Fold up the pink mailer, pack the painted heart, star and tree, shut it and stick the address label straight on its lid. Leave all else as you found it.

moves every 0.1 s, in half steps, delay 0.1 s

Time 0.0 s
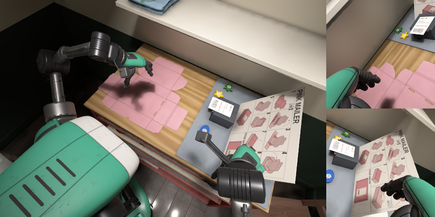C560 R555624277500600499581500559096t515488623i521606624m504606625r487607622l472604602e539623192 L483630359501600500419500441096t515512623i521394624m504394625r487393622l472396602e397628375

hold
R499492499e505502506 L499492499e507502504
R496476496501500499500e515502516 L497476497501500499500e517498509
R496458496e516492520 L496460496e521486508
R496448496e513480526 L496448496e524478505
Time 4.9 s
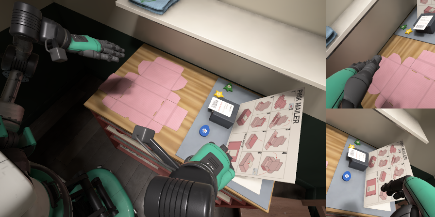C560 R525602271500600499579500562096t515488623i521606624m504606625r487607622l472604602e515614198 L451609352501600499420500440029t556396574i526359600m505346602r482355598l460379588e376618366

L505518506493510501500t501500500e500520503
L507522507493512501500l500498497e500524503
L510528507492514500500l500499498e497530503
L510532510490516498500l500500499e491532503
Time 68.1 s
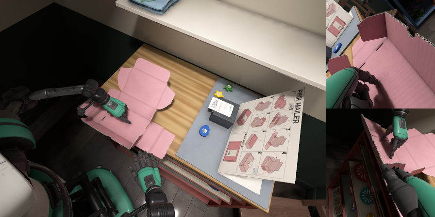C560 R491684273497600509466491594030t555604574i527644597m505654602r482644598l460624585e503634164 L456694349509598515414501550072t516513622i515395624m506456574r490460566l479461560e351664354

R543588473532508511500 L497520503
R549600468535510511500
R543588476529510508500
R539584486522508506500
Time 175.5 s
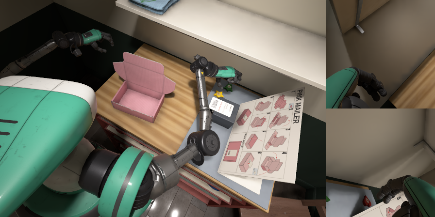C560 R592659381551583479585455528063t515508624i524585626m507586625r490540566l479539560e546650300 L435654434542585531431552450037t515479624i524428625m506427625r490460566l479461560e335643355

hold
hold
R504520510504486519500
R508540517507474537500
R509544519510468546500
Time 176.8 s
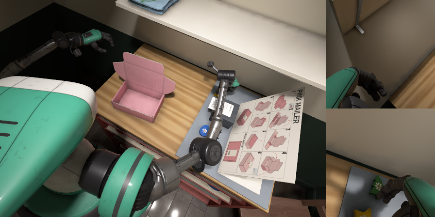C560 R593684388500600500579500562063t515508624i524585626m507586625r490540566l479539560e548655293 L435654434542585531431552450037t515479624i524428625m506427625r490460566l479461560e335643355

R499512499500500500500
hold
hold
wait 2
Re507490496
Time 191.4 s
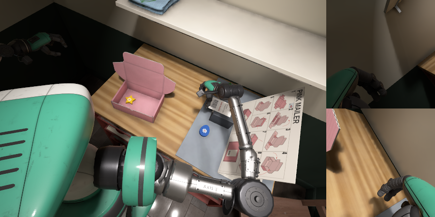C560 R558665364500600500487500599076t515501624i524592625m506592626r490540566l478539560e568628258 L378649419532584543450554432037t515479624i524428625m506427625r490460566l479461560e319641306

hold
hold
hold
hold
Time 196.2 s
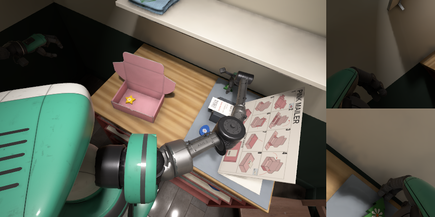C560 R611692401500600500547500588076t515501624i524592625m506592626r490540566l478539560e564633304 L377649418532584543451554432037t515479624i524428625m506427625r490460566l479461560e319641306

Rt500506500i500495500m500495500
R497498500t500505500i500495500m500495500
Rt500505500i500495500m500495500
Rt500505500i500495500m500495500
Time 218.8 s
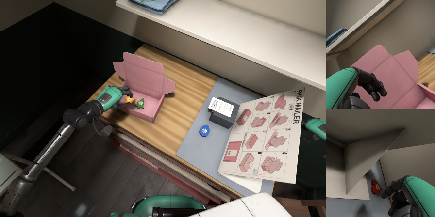C560 R670674327512596524451485586052t515501624i515592626m506543574r490540566l479539559e660630218 L469648346532584543449554433037t515479624i524428625m506427625r490460566l479461560e404631235

R509534588493474481500
R493526586498476483500
R482520580500476486500e477488596
R474516571502478487500
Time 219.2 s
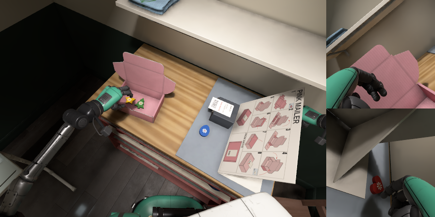C560 R672682345521595522434497575052t515501624i515592626m506543574r490540566l479539559e657627241 L469648347532584543449554433037t515479624i524428625m506427625r490460566l479461560e404631235

R471512563502482490500
R466514548500488494500
R464514537
R464514529501498499500
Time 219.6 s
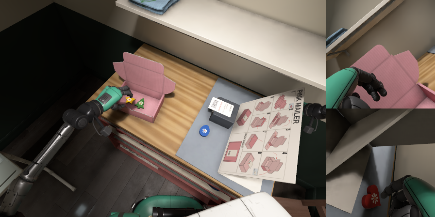C560 R665685357523594525426501567052t515501624i515592626m506543574r490540566l479539559e652627253 L469648347532584543449554433037t515479624i524428625m506427625r490460566l479461560e404631235

R465512522
R478508512
hold
hold
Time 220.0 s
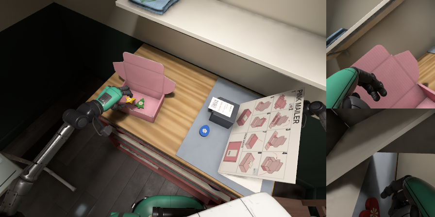C560 R660688361524594525425501567052t515501624i515592626m506543574r490540566l479539559e650628255 L469648346533584543449554433037t515479624i524428625m506427625r490460566l479461560e404631235

hold
R497500500500502500500
R493502501500504500500
R492504500500504500500
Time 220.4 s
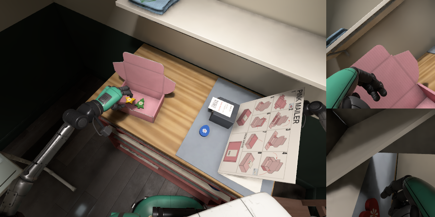C560 R659688361524594525426501567052t515501624i515592626m506543574r490540566l479539559e651628255 L469648346533584543449554433037t515479624i524428625m506427625r490460566l479461560e404631235

R494508500500504500500
R497510503
R500512503500502500500
R501510504
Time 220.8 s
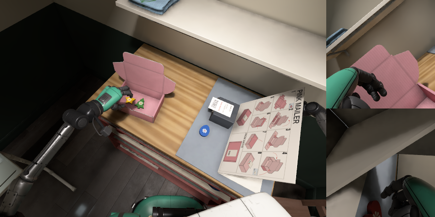C560 R658689362524594525428501569052t515501624i515592626m506543574r490540566l479539559e651628255 L469648346533584543449554433037t515479624i524428625m506427625r490460566l479461560e404631235

R503510503
R503510503
R503510500
R500510500
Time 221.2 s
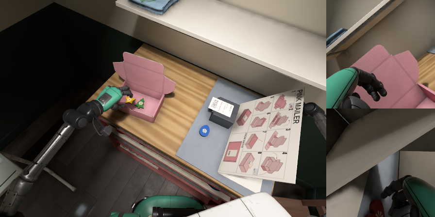C560 R659692363525594524428501569052t515501624i515592626m506543574r490540566l479539559e650629256 L469648346533584543449554433037t515479624i524428625m506427625r490460566l479461560e404631235

R500510500
R500500500
Ri500500499
hold
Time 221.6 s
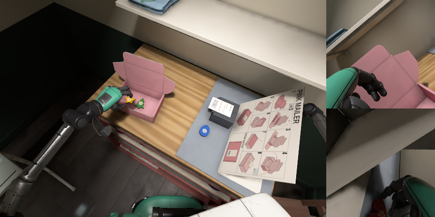C560 R659693362525594525428501569053t515501624i515593626m506543574r490540566l479539559e650630256 L469648346533584543449554433037t515479624i524428625m506427625r490460566l479461560e404631235

hold
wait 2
R500496500
hold
R500496500
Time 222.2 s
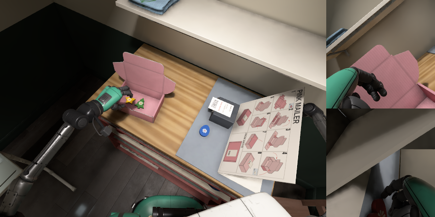C560 R659692363525594525428501569052t515501624i515592625m506543574r490540566l479539559e650630256 L469648346533584543449554433037t515479624i524428625m506427625r490460566l479461560e404631235

hold
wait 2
R497500500t500507500i500493500
hold
R497500500t500506500i500493500
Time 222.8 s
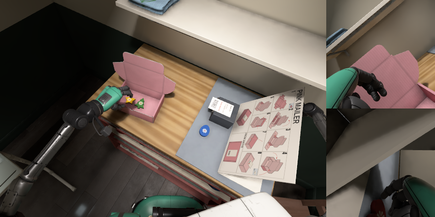C560 R658692363525594525428501569045t515505624i515587625m506543574r490540566l479539559e650629256 L469648346533584543449554433037t515479624i524428625m506427625r490460566l479461560e404631235

Rt500506500i500493500
Rt500505500i500494500
Rt500505500i500494500
Rt500504500i500495500
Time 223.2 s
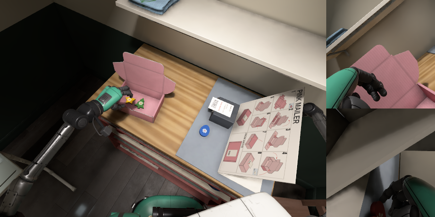C560 R658692363525594525428501569037t515510624i515580625m506543574r490540566l479539559e650629256 L469648346533584543449554433037t515479624i524428625m506427625r490460566l479461560e404631235

Rm500500499r500500499
Rt501509500i501492500m500500497r500500497l500501498
Rt501513499i501488499l501500497
Ri501488499m500500497r500500497l501501497
Rt501514499i501486499m500500497r500500497l501501498
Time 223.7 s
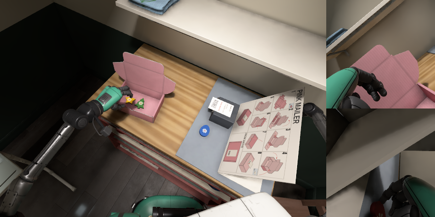C560 R658692363525594525428501569035t515512624i515579625m506544571r490540563l479539557e650629256 L469648346533584543449554433037t515479624i524428625m506427625r490460566l479461560e404631235

Rm500500497r500500497l501500498
Ri501486498m500500497r500500497l500500498
Rm500500497r500500497l500500498
hold
R501498499i501487498m500500497r500501497l500501498
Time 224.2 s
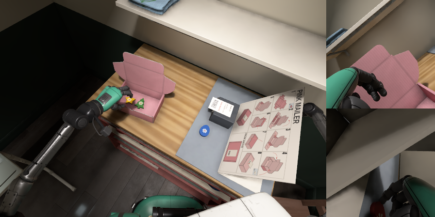C560 R658692363525594525428501569035t515511624i515578625m506544567r491540559l479540554e650629256 L469648346533584543449554433037t515479624i524428625m506427625r490460566l479461560e404631235

R501484499
R506468495
R519466485m500501498r499501499l500501499
R532474475
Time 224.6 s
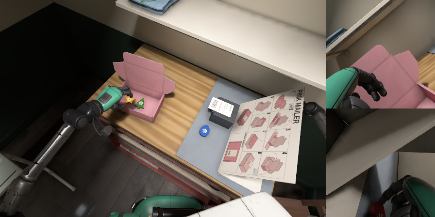C560 R659688362525594525428501569035t515511624i515578625m506544565r491541557l479541552e651628254 L469649347533584543449554433037t515479624i524428625m506427625r490460566l479461560e404631235

R539478471
R540480473r500502499l500500499
R526488484
hold
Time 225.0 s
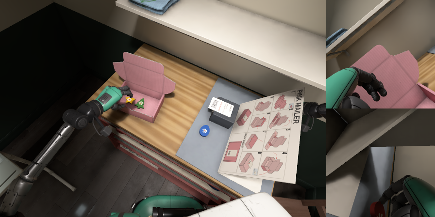C560 R667684356525594525428501569035t515511624i515578625m506545563r490542556l478542551e653628250 L469648346533584543449554433037t515479624i524428625m506427625r490460566l479461560e404631235

hold
hold
R509490469501508504500
R522480438501516510500
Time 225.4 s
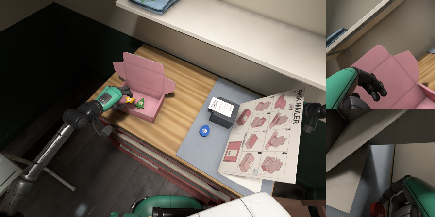C560 R667684356524594524428500570035t515511624i515578625m506545563r490543556l478542551e654628248 L469649347533584543449554433037t515479624i524428625m506427625r490460566l479461560e404631235

R526476420502520511500
R521474420502522511500
R508468418504522513500
R495462416507524513500
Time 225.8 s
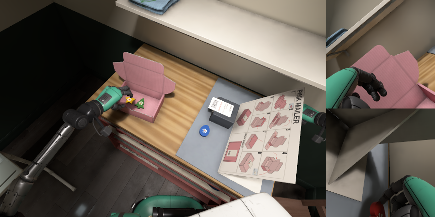C560 R672679339520595523440493580035t515511624i515578625m506545563r490543556l478542551e660629227 L469648346533584543449554433037t515479624i524428625m506427625r490460566l479461560e404631235

R480458415510524513500
R469454414511524512500e493526388
R462450415511524512500e483530392
R459452418512524513500e475530397
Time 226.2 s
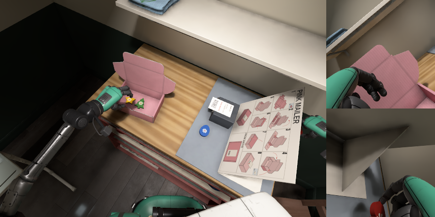C560 R667670321516595527457482588035t515511624i515578625m506545563r490543556l478542551e658634203 L469649346533584543449554433037t515479624i524428625m506427625r490460566l479461560e404632235

R460444422512524513500e467522407
R463440425511522512500
R465430440510520510500
R470418454508520509500
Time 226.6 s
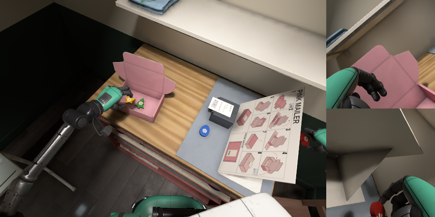C560 R658657305514593534474470592035t515511624i515578625m506545563r490543556l478542551e651638185 L469648346533584543449554433037t515479624i524428625m506427625r490460566l479461560e404631235

R477408470507518507500e491506481
R478402480507516507500e501502504
R481400485508514506500e508496514
R481402485507514504500e512490522
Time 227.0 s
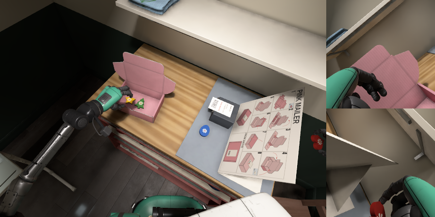C560 R653637299514591538488463592035t515511624i515578625m506545563r490543556l478542551e650638184 L469649346533584543449554433037t515479624i524428625m506427625r490460566l479461560e404631235

R476402487505514506500e517484533
R468406492505514506500
R446424507504516504500
R424450525500516503500
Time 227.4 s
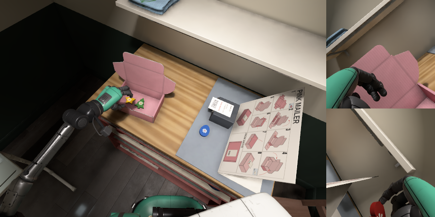C560 R647617297515590541500459591035t515511624i515578625m506545563r490543556l478542551e655633192 L469648346533584543449554433037t515479624i524428625m506427625r490460566l479461560e404631235

R411474537499514501500
R405490542496514501500
R405498542496512501500
R412498541496512501500
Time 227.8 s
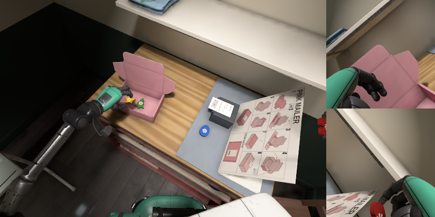C560 R628612305518591537510461591035t515511624i515578625m506545563r490543556l478542551e660625212 L469648346532584543449554433037t515479624i524428625m506427625r490460566l479461560e404631235

R444498525
hold
Rt500515498
R503500497
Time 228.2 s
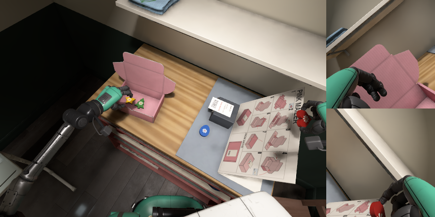C560 R618612309519592535514462592035t515512624i515578625m506545563r490543556l478542551e660623223 L469649347533584543449554433037t515479624i524428625m506427625r490460566l479461560e404631235

hold
B500503498
B500508496
B500515493
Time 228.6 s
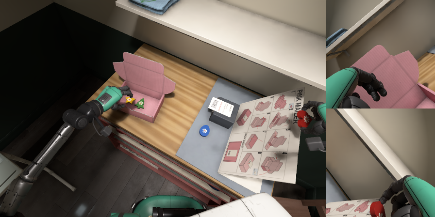C560 R619612309519592535514462592035t515512624i515579625m506545563r490543556l478542551e658623222 L469648347533584543449554433037t515479624i524428625m506427625r490460566l479461560e403631236

B500521489
B499527486
B499532484
B500538481
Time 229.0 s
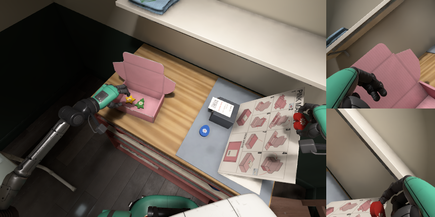C560 R612612306520592534517462591035t515512624i515579625m506545563r490543556l478542551e648623217 L464648349534584542447554435037t515479624i524428625m506427625r490460566l479461560e393631241

B500542478
B500546476
B500550474
B500554472
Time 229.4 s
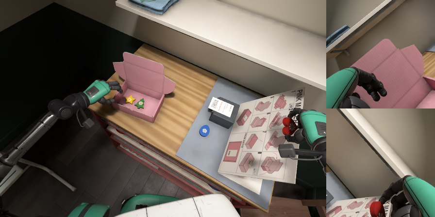C560 R600612301523592533523462590035t515512624i515579625m506545563r490543556l478542551e629623210 L455648354537584539443554438037t515479624i524428625m506427625r490460566l479461560e376631252

B500557471
B500559470
B500561469
B500562468
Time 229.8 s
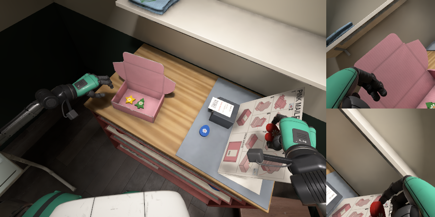C560 R583612296526592531531462587035t515512624i515579625m506545563r490543556l478542551e604623202 L444648361540584536437554444037t515479624i524428625m506427625r490460566l479461560e356631266

B500562468
B500562468
B500561469
B500560469
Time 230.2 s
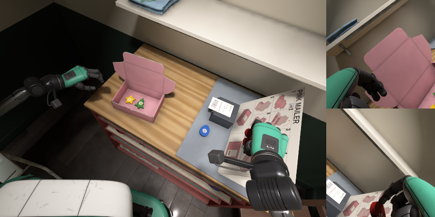C560 R565612292528592528539462584035t515512624i515579625m506545563r490543556l478542551e576623196 L432648370543584532432554450037t515479624i524428625m506427625r490460566l479461560e336631284

B500557470
B500555471
B500552473
B500548475
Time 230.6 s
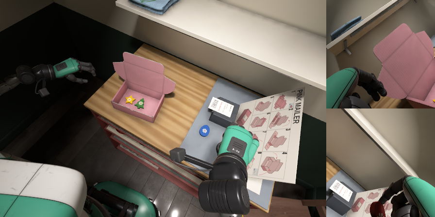C560 R548612290531592525547462580035t515512624i515579625m506545563r490543556l478542551e552623194 L423648379546584528428554456037t515479624i524428625m506427625r490460566l479461560e320631302

B500544478
B500540480
B499535482
B499529485
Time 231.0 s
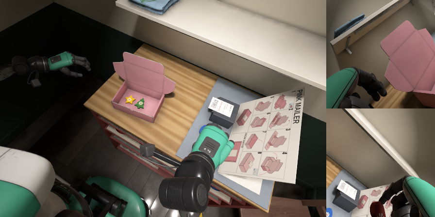C560 R535612289532592523552462577035t515512624i515579625m506545563r490543556l478542551e533623193 L416649387548584525425554461037t515479624i524428625m506427625r490460566l479461560e309631315

B500523488
B500517491
B500511494
hold
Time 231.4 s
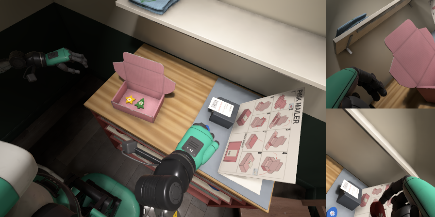C560 R528612289533592522554462575035t515512624i515579625m506545563r490543556l478542551e525623193 L413649391549584523424554463037t515479624i524428625m506427625r490460566l479461560e304631322

hold
Rt501513499
hold
hold
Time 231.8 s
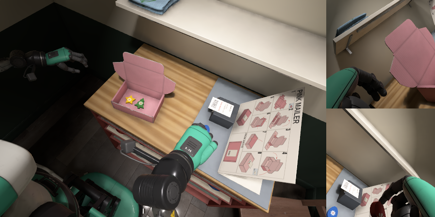C560 R529612289533592522555462575035t515512624i515578625m506545563r490543556l478542551e525623193 L413648391549584523424554463037t515479624i524428625m506427625r490460566l479461560e304631322

hold
hold
hold
R482526539494486497500
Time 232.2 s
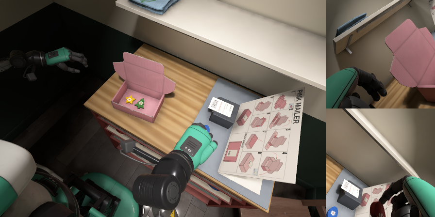C560 R528612289533592522555462575035t515512624i515578625m506545563r490543556l478542551e525623193 L413648391549584523424554463037t515479624i524428625m506427625r490460566l479461560e304631322

R462554580487474495500
R453568599485468495500
R453566599485466495500
R452566595486466494500
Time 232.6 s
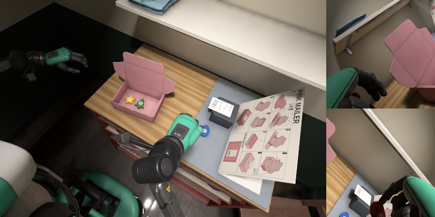C560 R521623305532593520538468587035t515512624i515578625m506545563r490543556l478542551e530623207 L413649391549584523424554463037t515479624i524428625m506427625r490460566l479461560e304631322

R453566593486468494500
R453564593486468494500e509508585
R453564596486468494500
R453564596487466495500
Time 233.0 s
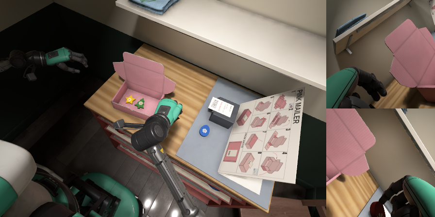C560 R511637325532593517515478596035t515512624i515578625m506545563r490543556l478542551e532625226 L413648391549584523424554463037t515479624i524428625m506427625r490460566l479461560e304631322

R453566596487466495500
R453566596486468494500
R453566596486468494500
R453566596487466495500e470514588
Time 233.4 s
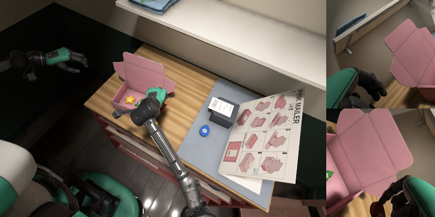C560 R500651345532594514491489599035t515512624i515578625m506545563r490543556l478542551e528630246 L413648391548584523424554463037t515479624i524428625m506427625r490460566l479461560e304631322

R455566592487468495500e465512585
R462572577490474495500e465520571
R471582560492480497500e470528553
R485586533496488498500e482532525
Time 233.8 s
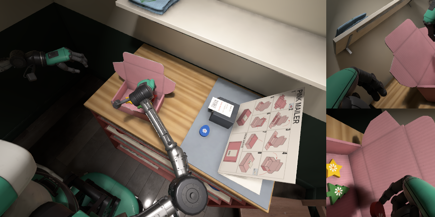C560 R491667363532594511470499595035t515512624i515578625m506545563r490543556l478542551e521634261 L413649391549584523424554463037t515479624i524428625m506427625r490460566l479461560e304631322

R497590511e494536503
R508584503
R514578503
R517562506
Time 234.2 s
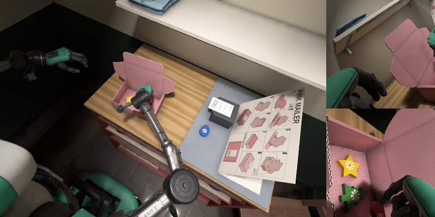C560 R491685366532594511466500594035t515512624i515578625m506545563r490543556l478542551e520641262 L413648391549584523424554463037t515479624i524428625m506427625r490460566l479461560e304631322

R515548505
R510524502
R503506500
hold
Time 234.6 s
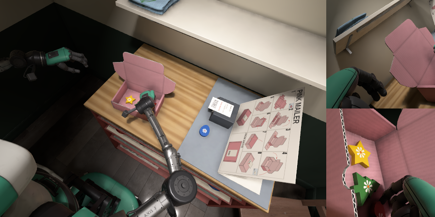C560 R494694367532594511466500594035t515512624i515578625m506545563r490543556l478542551e520644261 L413648391549584523424554463037t515479624i524428625m506427625r490460566l479461560e304631322

hold
Rt501507500i501493500 L514494509480488491500
R500498500t500501500i500499500 L528490518464476482500
Rt500499500i500501500 L532488522457472477500
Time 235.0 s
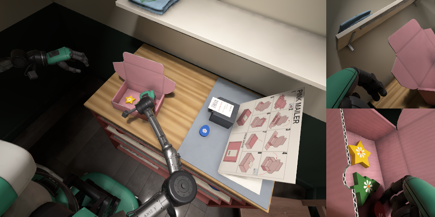C560 R493693367532594511466500594036t515511624i515579626m506545563r490543556l478542551e520644261 L416647392553584516431553450037t515479624i524428625m506427625r490460566l479461560e306633325

R499492499t500498500i500502500 L531490521455472476500
R487462495t500498500i500502500 L532488519455470476500
R479428492t500497500i500503500 L532488519454470477500
R485404492t500493500i500509500m500499504r500498504l500499503e506458503 L531488518457470477500
